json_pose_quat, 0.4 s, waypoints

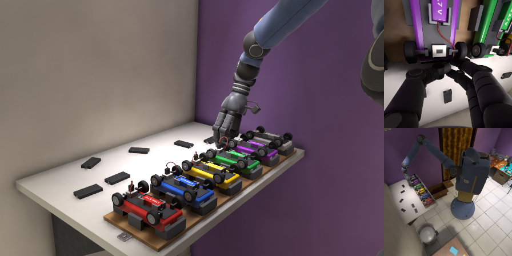R 209 -932 841, 28 22 -94, 60 72 34, 0, tips 0 -4 172, 15 11 177, -15 5 176. Base. Camera 356 108 1231, -4 -95 -31, -100 3 3
{"arm": {"position": [0.209, -0.932, 0.841], "rotation": [0.094, 0.342, 0.923, 0.152], "gripper": 0.000, "thumb": [0.000, -0.004, 0.172], "index": [0.015, 0.011, 0.177], "middle": [-0.015, 0.005, 0.176]}, "base": [0.000, 0.000, 0.000]}

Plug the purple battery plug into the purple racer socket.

{"arm": {"position": [0.209, -0.932, 0.840], "rotation": [0.094, 0.341, 0.923, 0.150], "thumb": [0.000, 0.005, 0.168], "index": [0.015, -0.002, 0.172], "middle": [-0.015, -0.005, 0.172]}}
